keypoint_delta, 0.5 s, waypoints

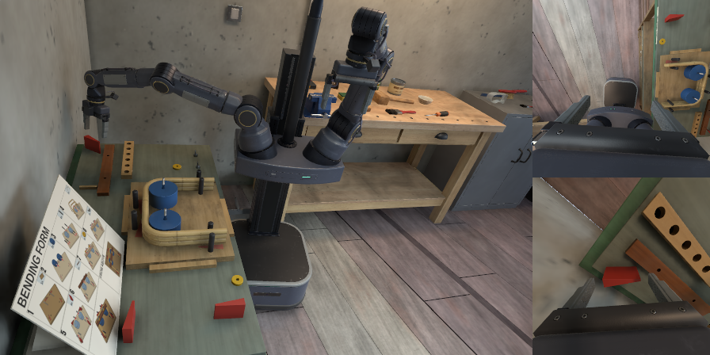R -612 770 1380, -6 99 -12, 88 0 -48, 96. L 280 342 956, 0 100 0, -100 0 -9, 110. Base. Camera 1601, 9 54 84, 99 -16 0

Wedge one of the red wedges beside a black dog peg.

R497552495496498496497499497 L500500500 B500500500
